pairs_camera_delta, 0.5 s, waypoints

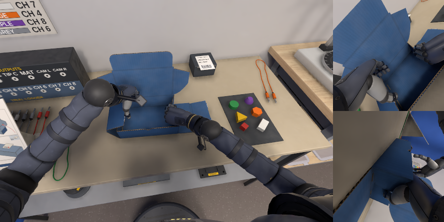R 21 -13 708, -13 -54 83, -99 11 -8, 0, tips 16 39 124, 17 52 125, 6 45 63, -10 43 56, -22 42 51. L -132 -14 624, 0 58 82, -22 80 -56, 65, tips 15 -7 124, 21 -87 125, 4 -87 125, -13 -87 122, -27 -90 109. Camera 616, 0 -59 -81

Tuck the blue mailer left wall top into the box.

R: position x=+0 y=+3 z=+6 rotation rx=+0.9 ry=-0.1 rz=-0.2 thumb thumb_x=+5 thumb_y=+25 thumb_z=-11 index index_x=+5 index_y=-22 index_z=-11 middle middle_x=+0 middle_y=+0 middle_z=+0 ring ring_x=+0 ring_y=+0 ring_z=+0 little little_x=+0 little_y=+0 little_z=+0 | L: position x=-23 y=-14 z=-7 rotation rx=+6.2 ry=+12.2 rz=+16.2 grip=+1 thumb thumb_x=+0 thumb_y=+0 thumb_z=+0 index index_x=+0 index_y=-1 index_z=+0 middle middle_x=+0 middle_y=+0 middle_z=+0 ring ring_x=+0 ring_y=+0 ring_z=+0 little little_x=+0 little_y=+0 little_z=+0
